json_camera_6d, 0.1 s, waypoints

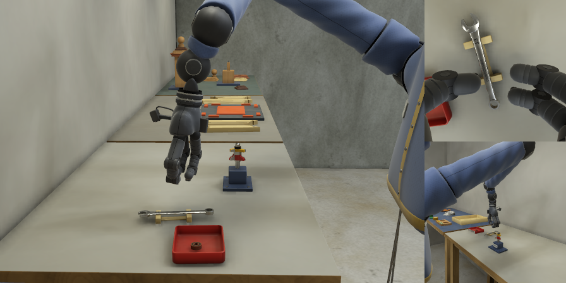R -77 90 1142, -14 97 18, 24 -15 96, 31, tips 0 -28 159, 15 25 160, -15 26 160. Base. Camera 440, -1 -97 -23
{"arm": {"position": [-0.077, 0.090, 1.142], "rotation": [-0.962, -0.174, 0.211, 0.238, -0.148, 0.960], "gripper": 0.031, "thumb": [0.000, -0.028, 0.159], "index": [0.015, 0.025, 0.160], "middle": [-0.015, 0.026, 0.160]}, "base": [0.000, 0.000, 0.000]}

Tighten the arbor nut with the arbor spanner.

{"arm": {"position": [-0.095, 0.126, 1.125], "rotation": [-0.998, 0.019, -0.066, -0.068, -0.236, 0.969], "gripper": 0.030, "thumb": [0.000, -0.028, 0.160], "index": [0.015, 0.025, 0.159], "middle": [-0.015, 0.026, 0.160]}, "base": [0.000, 0.000, 0.000]}
